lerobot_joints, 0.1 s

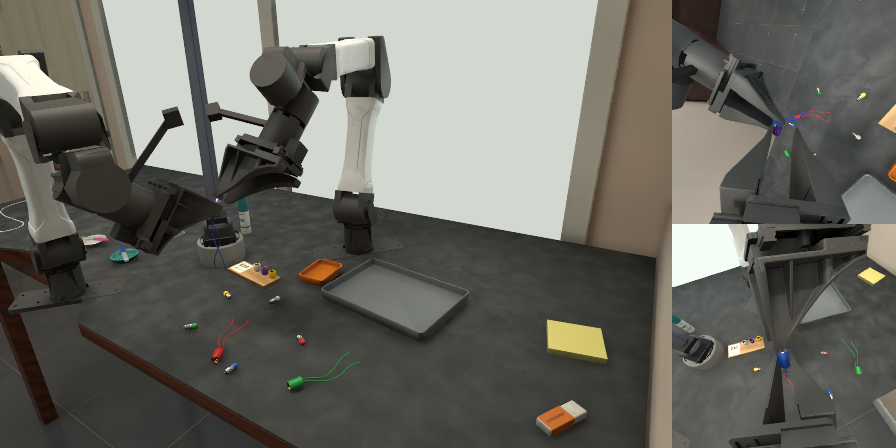R joints 29 9 96 65 38 96, 279 9 218, -29 73 -61, 90 43 9, 13. L joints 39 -19 111 48 77 90, 261 29 231, 34 -57 -75, -60 48 -64, 27. Camera 947 42 444, -90 21 -38, 25 97 -5
{"right_j1.pos": 29.5, "right_j2.pos": 9.0, "right_j3.pos": 95.9, "right_j4.pos": 65.3, "right_j5.pos": 38.5, "right_j6.pos": 96.1, "right_grip.pos": 17, "left_j1.pos": 39.5, "left_j2.pos": -19.3, "left_j3.pos": 111.1, "left_j4.pos": 48.2, "left_j5.pos": 76.9, "left_j6.pos": 90.4, "left_grip.pos": 36}

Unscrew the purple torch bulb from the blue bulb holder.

{"right_j1.pos": 29.5, "right_j2.pos": 9.0, "right_j3.pos": 95.9, "right_j4.pos": 65.4, "right_j5.pos": 38.5, "right_j6.pos": 96.1, "right_grip.pos": 4, "left_j1.pos": 39.4, "left_j2.pos": -15.8, "left_j3.pos": 106.2, "left_j4.pos": 50.1, "left_j5.pos": 78.1, "left_j6.pos": 74.4, "left_grip.pos": 36}
